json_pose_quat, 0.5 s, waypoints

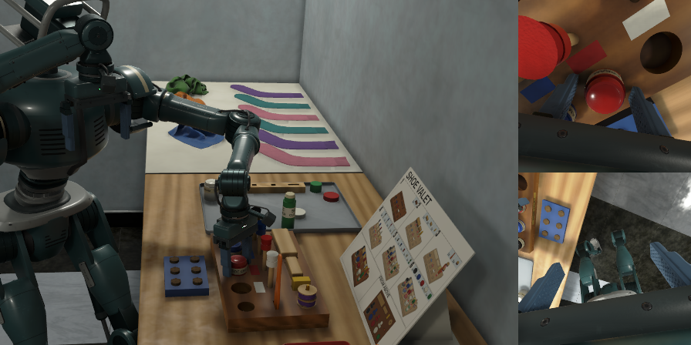R 397 -117 399, 0 0 -100, -10 -100 0, 110. L 523 167 51, 8 2 -100, 12 -99 -1, 66. Base. Camera 1449 -822 859, -61 69 -39, 73 68 5
{"right": {"position": [0.397, -0.117, 0.399], "rotation": [0.000, 0.999, -0.049, 0.000], "gripper": 0.110}, "left": {"position": [0.523, 0.167, 0.051], "rotation": [0.008, -0.997, -0.061, -0.040], "gripper": 0.066}, "base": [0.000, 0.000, 0.000]}

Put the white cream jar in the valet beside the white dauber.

{"left": {"position": [0.500, 0.184, 0.144], "rotation": [0.006, -0.999, -0.021, -0.046]}}
